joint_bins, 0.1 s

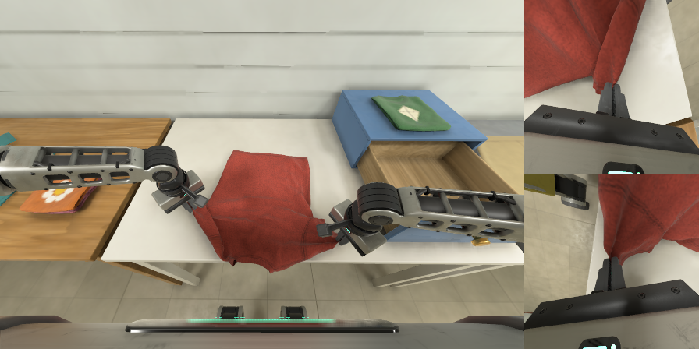R joints 55 61 -91 133 53 -82 139, 273 -217 845, 3 -6 -100, 89 45 -1, 2. L joints 76 53 -106 116 66 -71 113, 369 218 848, 6 4 -100, -69 72 -1, 3. Torso joints 460. Base. Head 0 52. Camera 115 0 1326, 62 0 -78, 0 -100 0

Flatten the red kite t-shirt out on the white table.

125 127 127 125 125 131 127 3 125 127 127 125 126 131 127 4 128 128 128 128 128 128
